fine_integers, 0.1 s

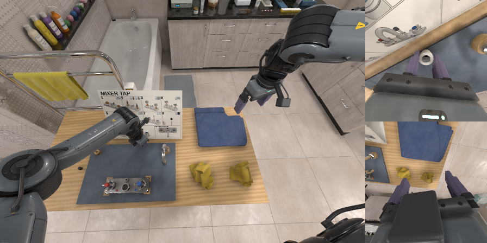R 421 -372 1204, 0 0 -100, 0 -100 0, 94. L 553 91 895, 0 0 -100, -86 -52 0, 35. Base. Camera 221 -23 1635, 45 -17 -87, -35 -94 0
42123,-37204,120442,-31415,0,0,9400,55286,9098,89469,-27353,15401,-6,3478,0,0,0

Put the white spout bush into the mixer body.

42125,-37204,120445,-31414,1,-1,9400,55161,9188,90804,-27520,15101,-8,0,-3,-16,0
